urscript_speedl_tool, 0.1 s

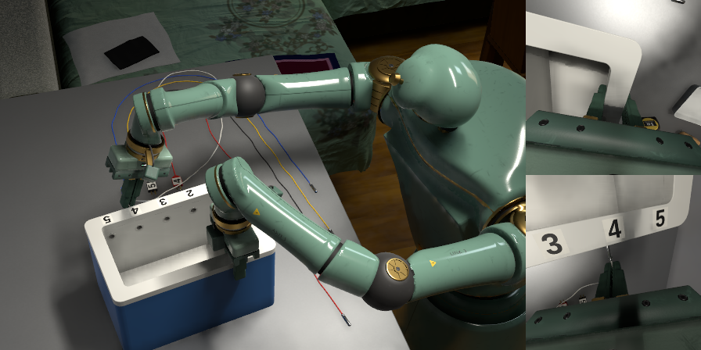R -258 1164 1090, -31 94 -17, -84 -35 -42, 1. L -47 1159 926, 1 100 0, 41 0 -91, 25. Camera 1302, 0 71 71, 100 0 0

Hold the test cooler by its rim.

speedl(in_tool([0.039, 0.002, 0.003, 0.00, 0.00, 0.00]), a=5) # right
rq_move(255) # right
speedl(in_tool([0.000, 0.000, 0.000, 0.00, 0.00, 0.00]), a=5) # left
rq_move(255) # left
